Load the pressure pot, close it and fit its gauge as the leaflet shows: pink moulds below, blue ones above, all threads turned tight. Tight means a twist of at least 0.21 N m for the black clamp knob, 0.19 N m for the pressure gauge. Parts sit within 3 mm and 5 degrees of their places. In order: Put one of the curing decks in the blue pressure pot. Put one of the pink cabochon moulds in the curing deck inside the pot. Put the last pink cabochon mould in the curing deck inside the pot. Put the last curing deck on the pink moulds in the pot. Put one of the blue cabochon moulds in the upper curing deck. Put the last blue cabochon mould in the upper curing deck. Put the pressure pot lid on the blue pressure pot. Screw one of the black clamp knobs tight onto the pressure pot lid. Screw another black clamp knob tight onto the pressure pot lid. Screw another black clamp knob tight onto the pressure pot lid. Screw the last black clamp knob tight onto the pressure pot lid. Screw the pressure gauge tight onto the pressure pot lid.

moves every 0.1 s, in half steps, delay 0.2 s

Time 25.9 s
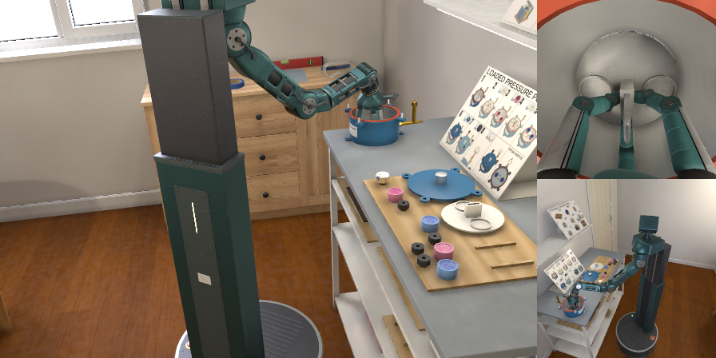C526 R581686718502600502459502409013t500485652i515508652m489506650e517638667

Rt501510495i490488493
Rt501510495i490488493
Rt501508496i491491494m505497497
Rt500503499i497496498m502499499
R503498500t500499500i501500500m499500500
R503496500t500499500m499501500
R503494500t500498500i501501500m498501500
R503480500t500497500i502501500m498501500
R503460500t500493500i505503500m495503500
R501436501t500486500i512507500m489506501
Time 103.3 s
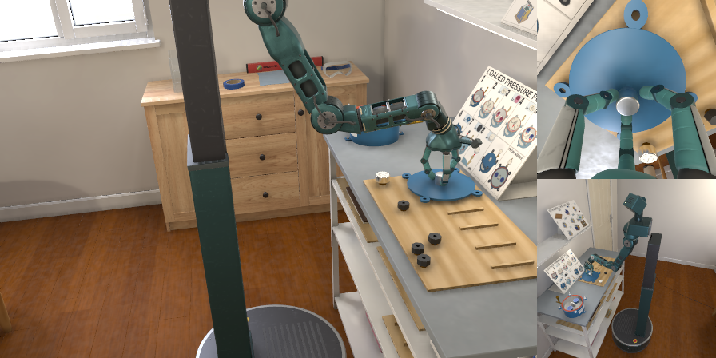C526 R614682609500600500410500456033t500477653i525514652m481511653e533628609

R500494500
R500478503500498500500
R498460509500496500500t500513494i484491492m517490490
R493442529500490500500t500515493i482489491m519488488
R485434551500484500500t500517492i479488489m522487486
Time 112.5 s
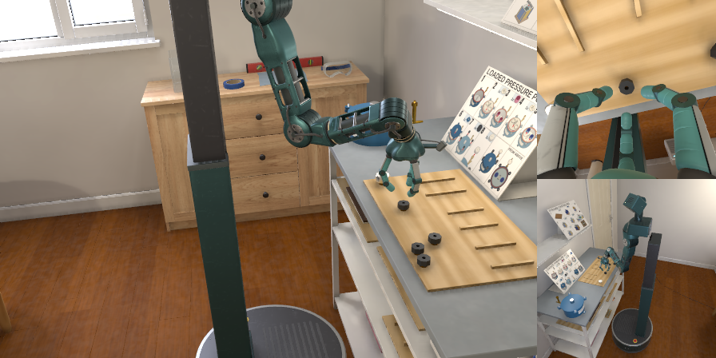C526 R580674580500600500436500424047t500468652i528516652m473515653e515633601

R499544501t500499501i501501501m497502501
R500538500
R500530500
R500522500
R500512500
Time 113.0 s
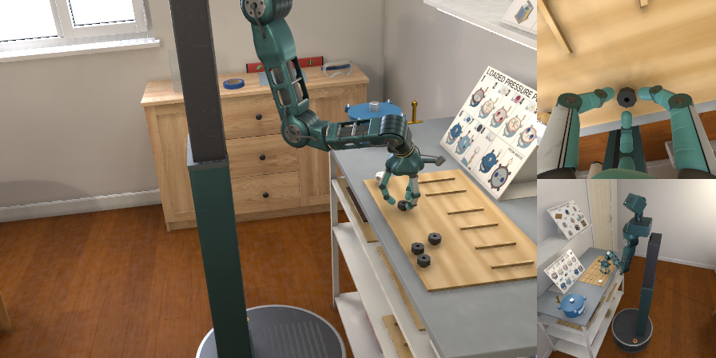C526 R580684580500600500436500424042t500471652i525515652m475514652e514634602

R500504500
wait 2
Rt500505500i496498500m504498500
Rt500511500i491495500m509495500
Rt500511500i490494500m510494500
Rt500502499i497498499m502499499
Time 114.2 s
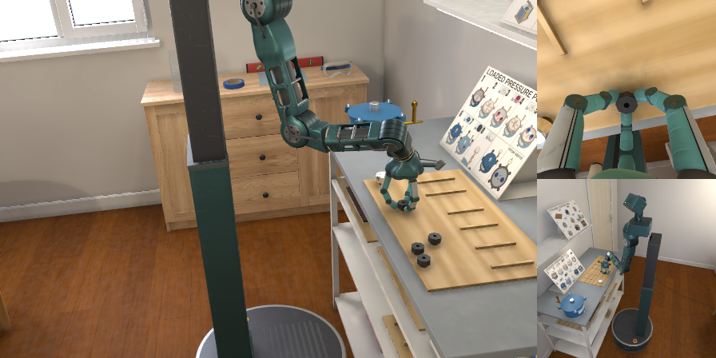C526 R580687580500600500435500424026t500479652i519511652m482511651e513634602

R508446542500490500500
R513446567500482500500
R518454588500476500500
R519464602500472500500
R519472608500470500500t500510496i487492493m511493494
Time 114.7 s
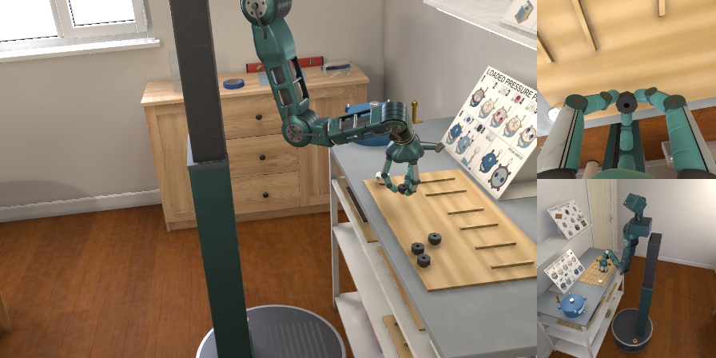C526 R582676588500600500441500419026t500479651i519511652m482510651e514634603

R521476609500466500500t500511495i485491492m513492493
R521478609501464501500t500513494i483490491m515491492
R521478609501462501500i484490491
R521480606503462500500i484490491
R521480604503462500500t500511495i487491493m512493494
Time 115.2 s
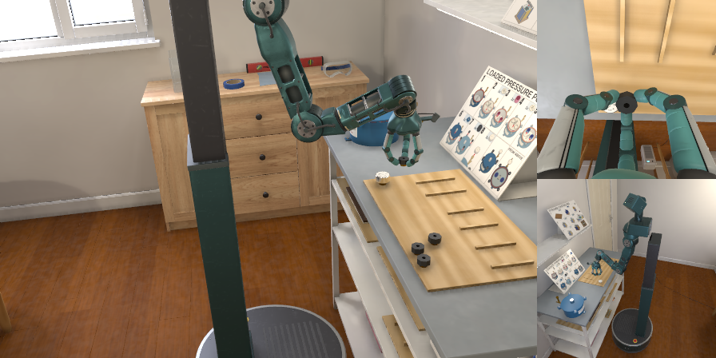C526 R588668616500600499466499406025t500479651i518511651m482510651e520633609

R519480602501462501500t500509496i489492494m510494495
R519480602500460500500i489492494
R521480604501460499500i489492494
R519478605503462500500t500511495i487491493m512492494
R519478605503462500500t500509496i489492494m510493495
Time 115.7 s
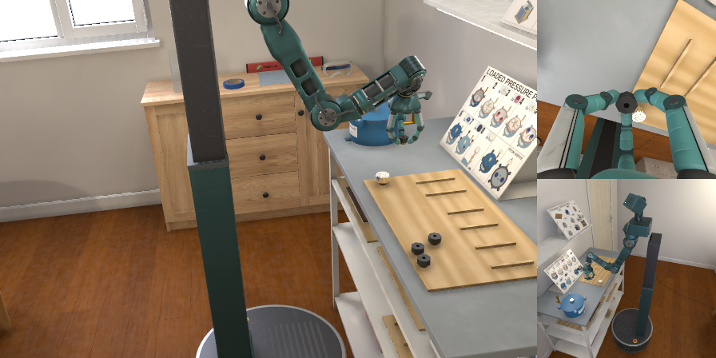C526 R593663643500600499501499400025t500479651i518511651m482510651e532628618

R521478606501462499500t500511495i487491493m512492494
R521478609500464500500t500512495i485490492m513491493
R521478609500466500500t500513494i484489491m514491492
R521480609501468499500i484489491m514491492
R521482604503472500500i484489491m514491492
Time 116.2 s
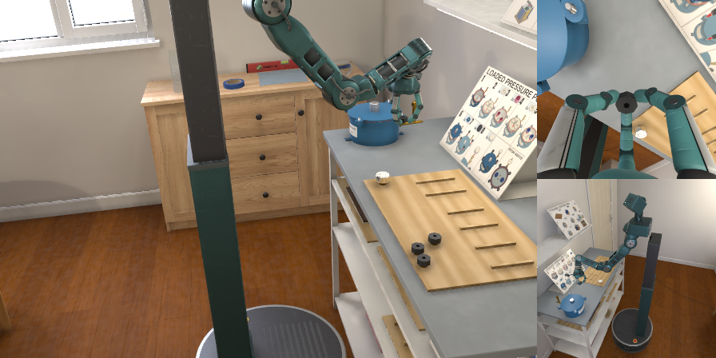C526 R599658671500600499534499406025t500479651i518511651m482510651e546618632

R517486595503478500500i485489491m514491493
R515492580500484500500i485489491m514491493
R511504557500488500500i485489491m514491493
R508506536i485489492m514491493
Ri485489492m514491493
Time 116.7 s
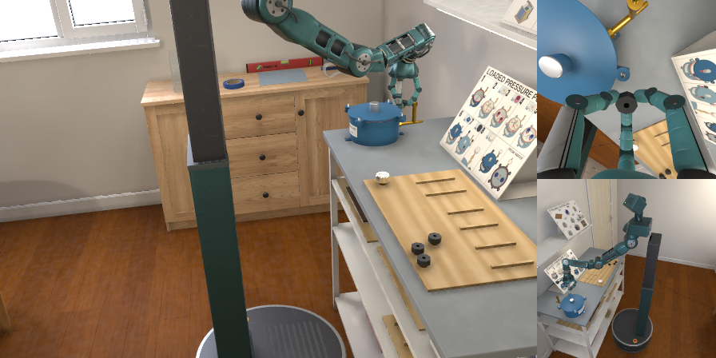C526 R604654697500600499555500416025t500479651i518511651m482510651e557599649

Rt500511495i488490493m511492494
R500500497501500499500t500509496i490492495m508494496
Ri490491495m508494496
Ri490491495m508493496
Ri490491495m508493496
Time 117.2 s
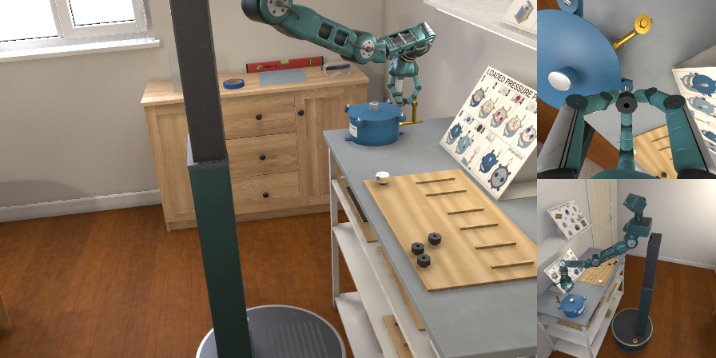C526 R605654701500600500557500418025t500479651i518511651m482510651e559593652

R500512500i490491495m508493496
R499530499i490491495m508493496
R499534499i490491494m508493496
R499524499i490491494m508493496
R500512500i490491494m508493496
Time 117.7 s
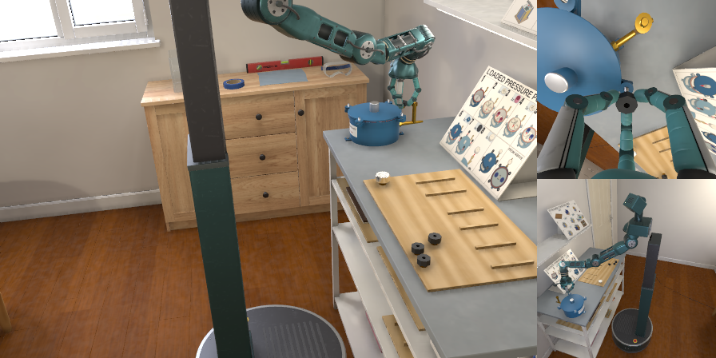C526 R605657701500600500557500418026t500479651i519511652m482510651e559594652

R500510500i490491495m508493496
R500510500i491491495m508493496
R500512500i491491495m508493496
R501510501500516500500i490490495m508493496
R500504500500544500500i490490494m508493496
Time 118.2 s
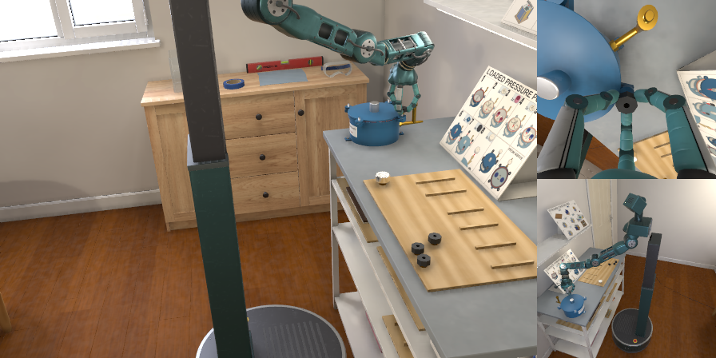C526 R605662701500600500557500418026t500479651i519511651m482510651e560593652

R500504500500566500500t500510496i489489494m510492495
R500504500500582500500t500512495i486488492m513490493
R500504500500598500500t500513494i485487491m514489492
R499504499500610500500i485487491m514489492
R499504499500616500500i486487491m514490492
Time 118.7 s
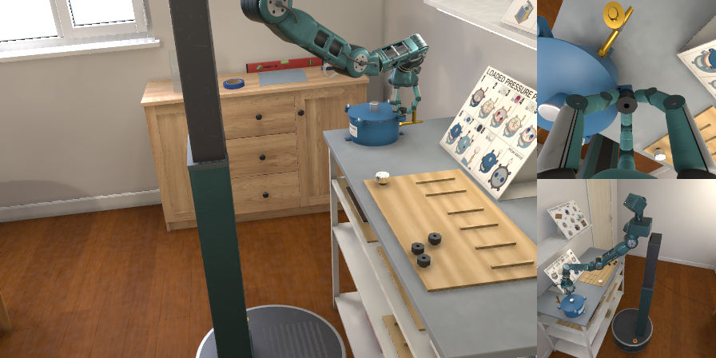C526 R605663701500600500520500402025t500479651i518511651m482510651e553604649

R500504500500596500500i486487491m513490493
R500502500501554499500i486487491m513490493
Ri486487491m513490492
Ri486487491m513490493
Rt500512495i488488493m511491494
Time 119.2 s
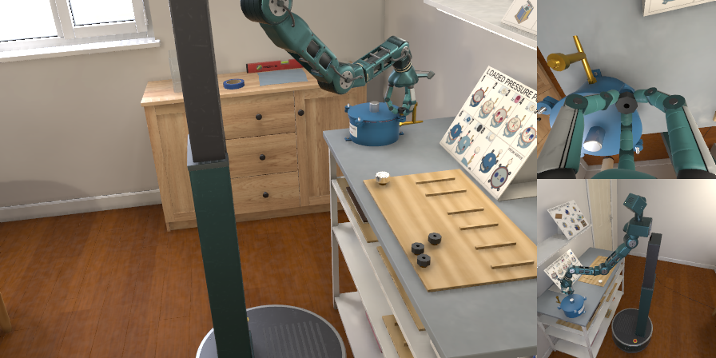C526 R605663701500600500443500418025t500479651i518510651m482510651e543614648

Rt500506497i493493496m506495497
R500504497t500501500i499499500m501499500
R497504495t500499500i501500500m499500500
R495504490t500499500i501501500m499501500
R492504488t500499500i502501500m498501500
R487500481t500499499i502501500m497502500
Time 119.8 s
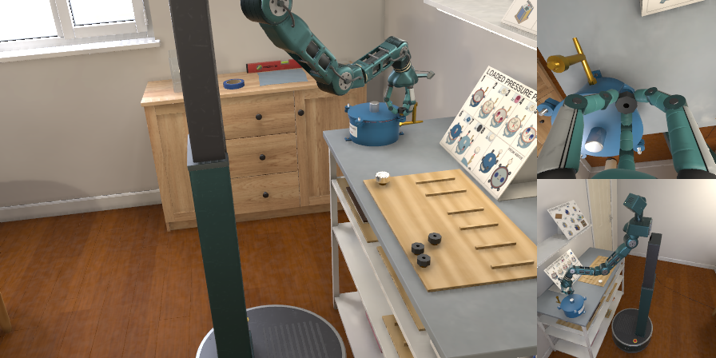C526 R605663701501600500442501419028t500478652i519511652m481511651e542614647

R484500475t500494499i507504500m492504500
R481500473t500488499i512507501m488507501
R480498471t500485498i516509501m484509501
R480498471t500483498i517510501m483510501
R488498471t500484497i515509500m485509500
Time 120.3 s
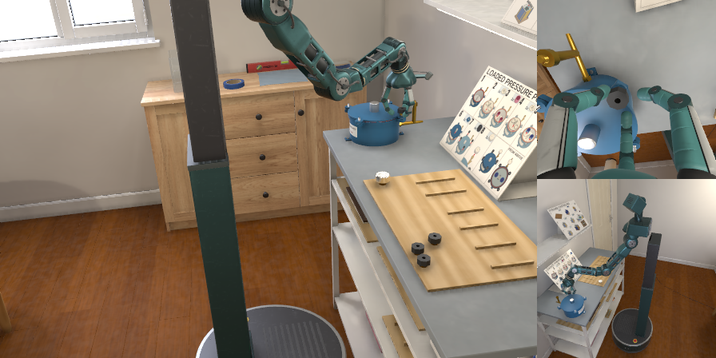C526 R603662698501600501442501419049t500461653i526515652m474515652e539618644

R502498470499500501500t500490498m490506500
R511498470
R507498468t500502501
R494500471t500506502
R483500474t500509502
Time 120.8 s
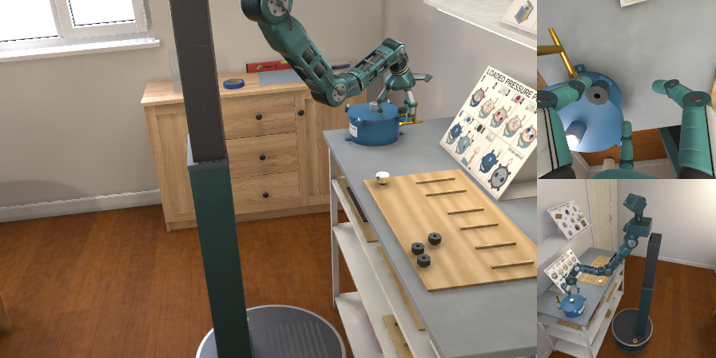C526 R601662691500600500442500419096t500436650i545526652m455526652e538620641

R472500483t500511502
R463502499t500514501
R457502515t500513501
R455502533t500508500
R468502539
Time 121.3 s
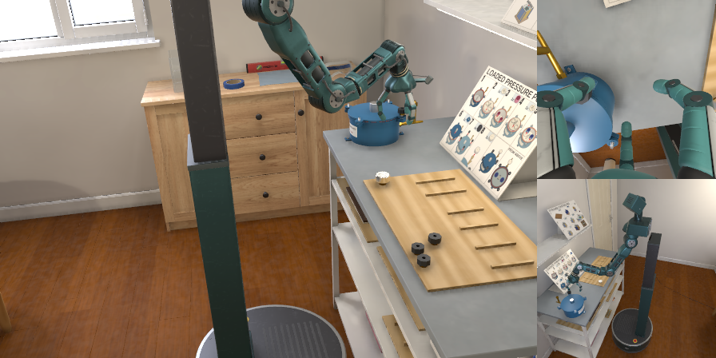C526 R599662685501600500440501420091t500443652i545526652m454526652e534624637

R490502539t500498500
R510502531t500496500
R522500520t500495500
R529498510t500494500
R534498498t500492501
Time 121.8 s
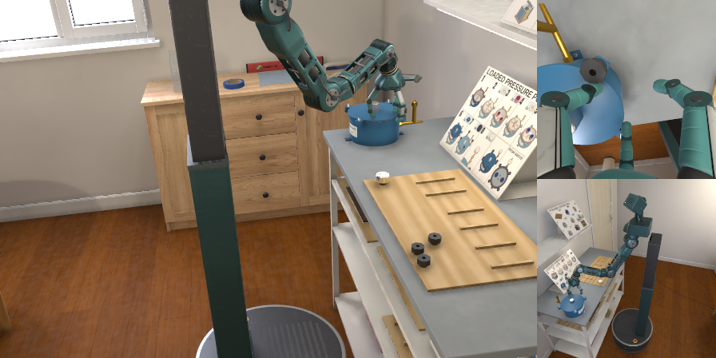C526 R593662693500600500442500419086t500452652i545526652m454526652e532623640

R542498486t500492501
R546500472t500494500
R533500463t500501500
R512500460t500505500
R488498468t500507500
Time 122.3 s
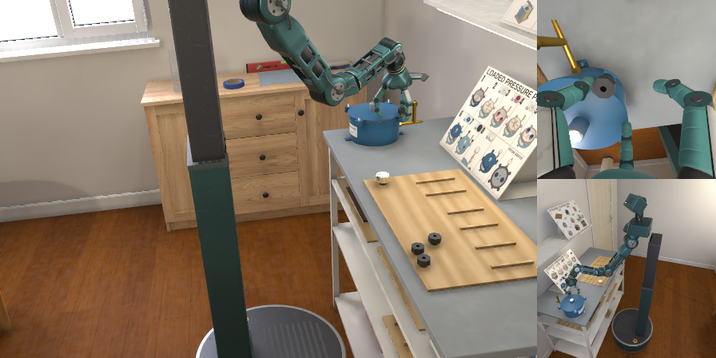C526 R600662693500600500443500418094t500440653i545526652m454526652e537620642

R475498477t500508500
R470500489t500507500
R463502505t500507500
R460502518t500505499
R461502529t500501500
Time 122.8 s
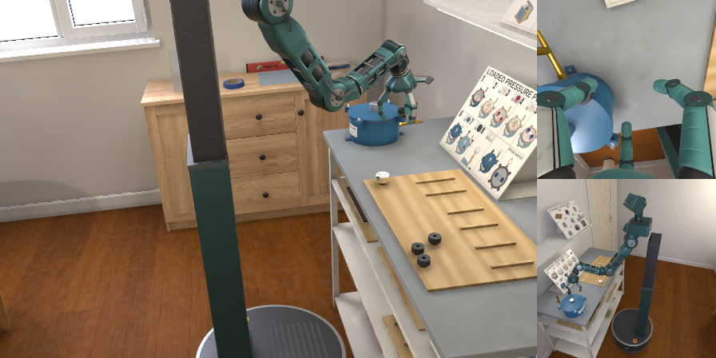C526 R600662685501600500440500420090t500445653i545526652m454526652e535623637

R475502534t500497500
R492502536t500495501
R510500528t500494500
R521500521t500494500
R529500512t500493500
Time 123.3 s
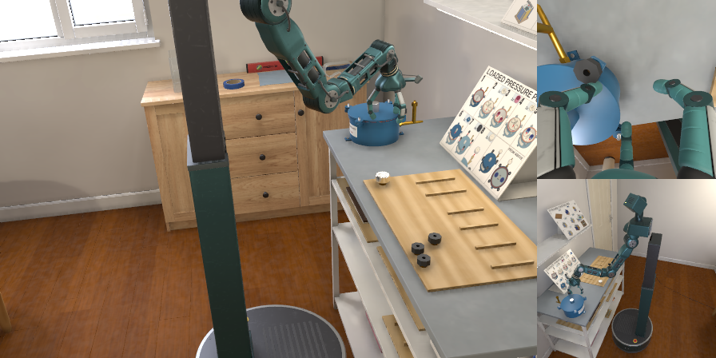C526 R592662691500600500441500419086t500452652i545526652m454526652e532624639

R535500499t500493500
R540498485t500494501
R539500471
R528500466t500503500
R509500463t500506500
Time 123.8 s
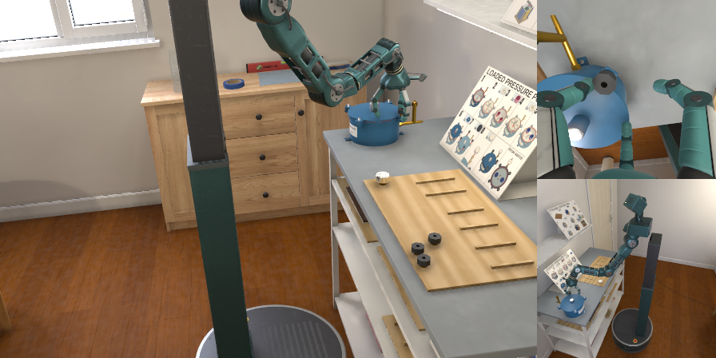C526 R598662694500600500443500418093t500441652i545526652m454526652e537621642

R491500468t500508500
R477500474t500509500
R469500486t500510500
R462500501t500510500
R459502517
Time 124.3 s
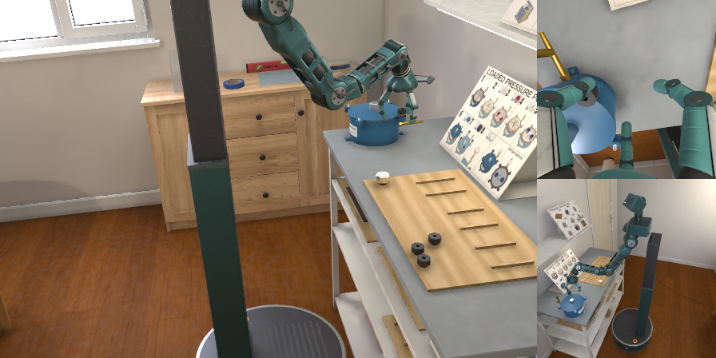C526 R601662686501600500441500419093t500441653i545526652m454526652e536622638

R461502529
R474502533t500498500
R492502533t500495500
R510502528t500495500
R522500520t500495500
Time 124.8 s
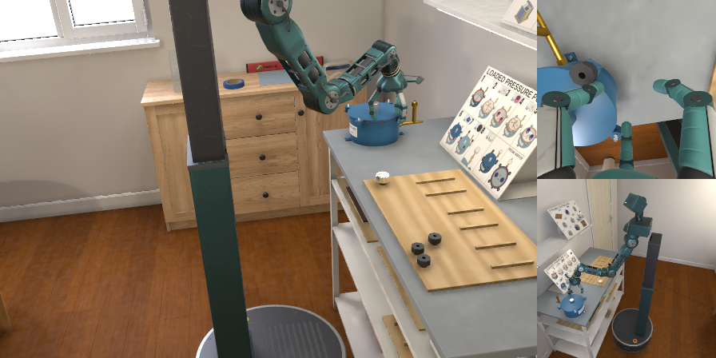C526 R592662690500600500441500419085t500453652i545526652m454526652e531625638

R529498510t500493500
R535498499t500493500
R540498485t500493500
R542500470
R529502464
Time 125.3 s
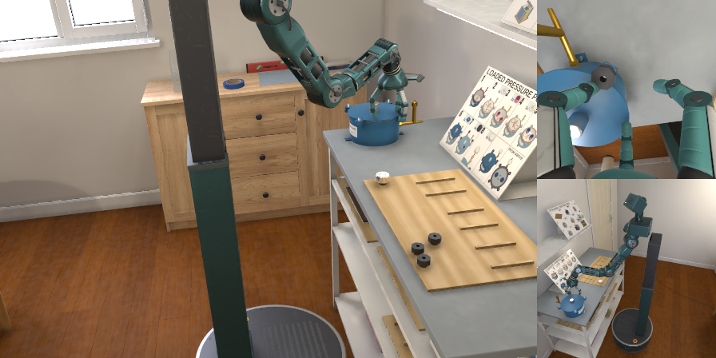C526 R596662695499600500443500418089t500447652i545526652m454526652e535621642

R510500461t500505501
R489500467t500507501
R477500474t500508501
R469500486t500509500
R462500501t500509500
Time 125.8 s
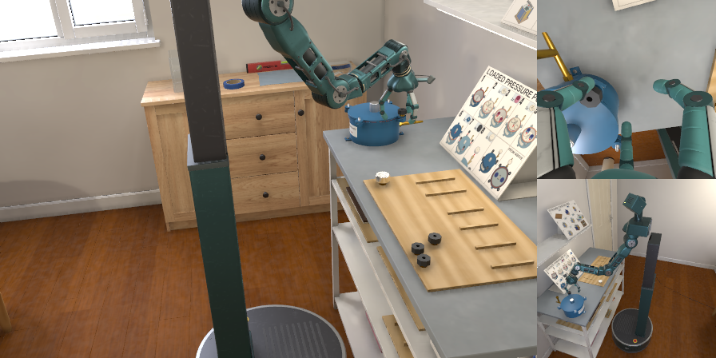C526 R602662688500600500442500419094t500440652i545526652m454526652e537622639

R457502515t500507500
R458502530
R472502534t500498500
R492502533t500495500
R512502526t500495500
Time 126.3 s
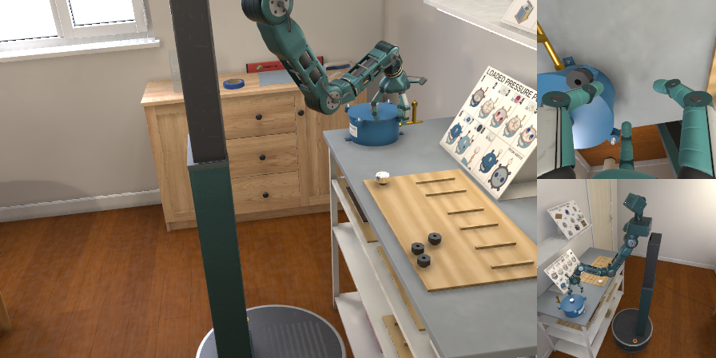C526 R594662687500600500441500420085t500454653i545526652m454526652e532625638

R521500521t500495500
R522500517t500494500
Rt500494500
Rt500494500
R504500498t500496500
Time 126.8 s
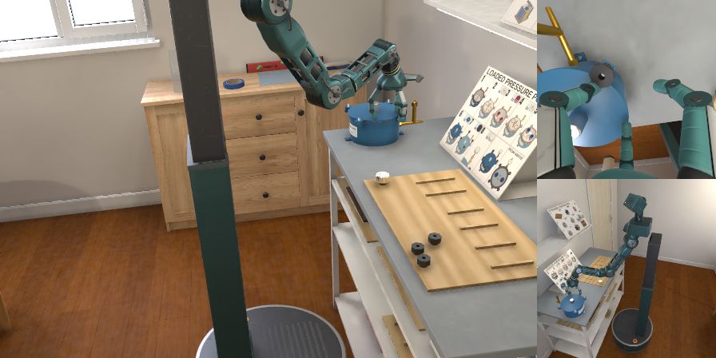C526 R594663695500600500442500418087t500450652i545526652m454526652e534622642

hold
R510500495
R525500493
R535500485
R534500474t500502500
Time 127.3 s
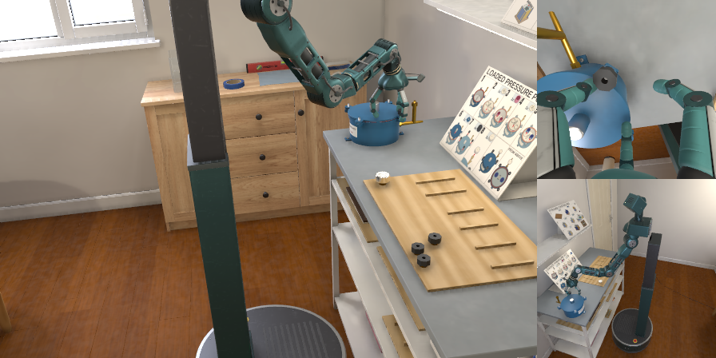C526 R596663695500600500442500418091t500444652i545526652m454526652e535621642

R522500466t500504500
R505500461t500505500
R489500464t500507500
R477500472t500508500
R466502484t500509500
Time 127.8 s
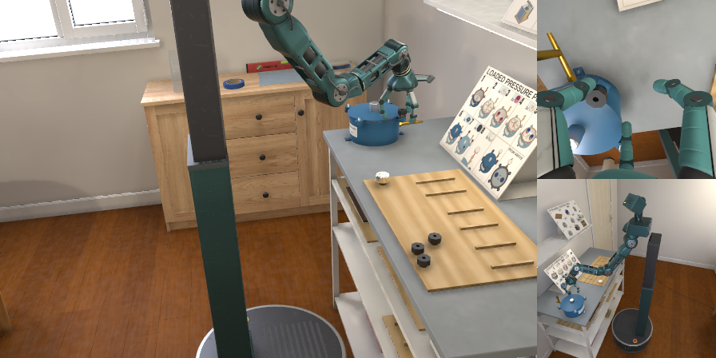C526 R602663689500600500442500419093t500441652i545526652m454526652e538621640

R459502498t500509500
R456502514t500508500
R451502529t500507500
R456502541
R476500545t500499500
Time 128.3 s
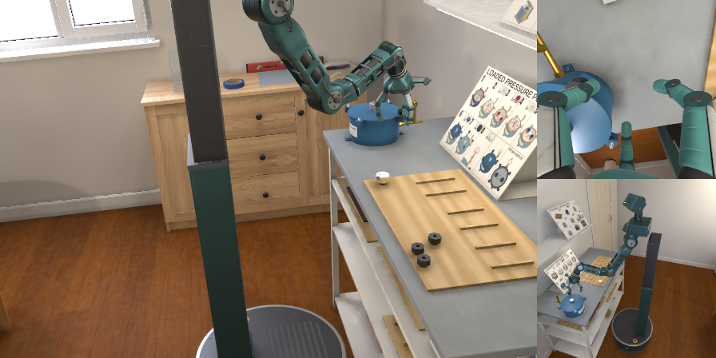C526 R598662685501600500439501421087t500449652i545526652m454526652e533624637

R502500540t500496500
R524500527t500495500
R537502522t500495500
R545502524t500497500
R548502527t500498500
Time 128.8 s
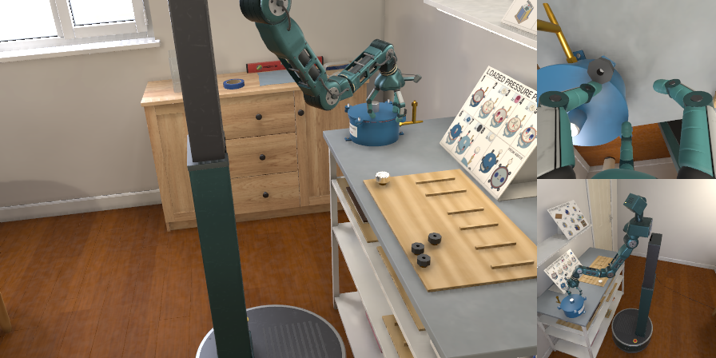C526 R594663695500600499442500419087t500450652i545526652m454526652e533623641

R543504530
R531504522
R515502510
hold
hold
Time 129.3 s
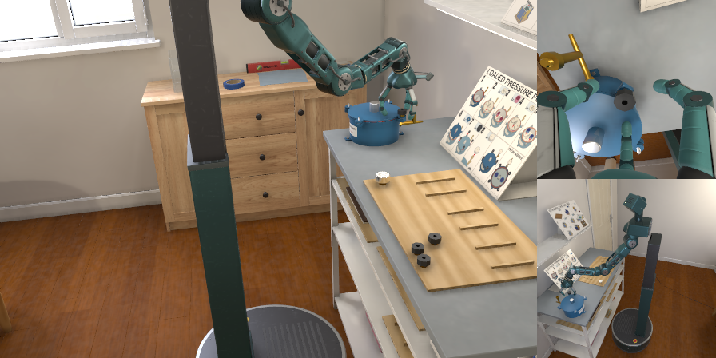C526 R605664701500600500442499419089t500447652i545526652m454526652e542614647

R499498499
hold
R500500500500496500500t500502500i498499500m502499500
R500500500500458500500t500508500i493496500m507496500
R501500499500416500500t500512500i490494500m510494500
